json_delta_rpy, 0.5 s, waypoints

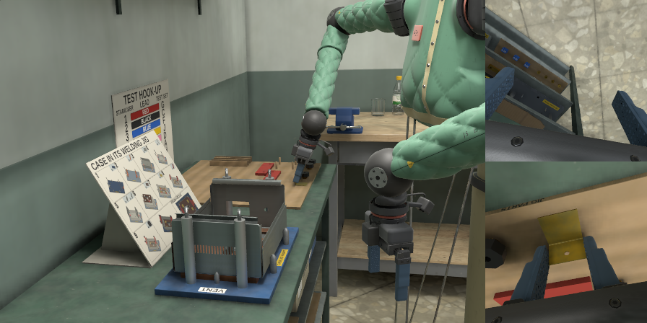R 361 -501 34, 26 -13 -96, 42 91 0, 39. L 453 455 102, 0 0 -100, 0 100 0, 110. Base. Camera 871 1358 583, -16 -96 -24, -98 18 -4

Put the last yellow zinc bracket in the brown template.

{"right": {"position": {"x": 14.7, "y": 34.0, "z": 47.4}, "rotation": {"roll": -0.2, "pitch": -0.4, "yaw": 17.4}, "grip": 0.26}, "left": {"position": {"x": -0.3, "y": -0.3, "z": 0.3}}}
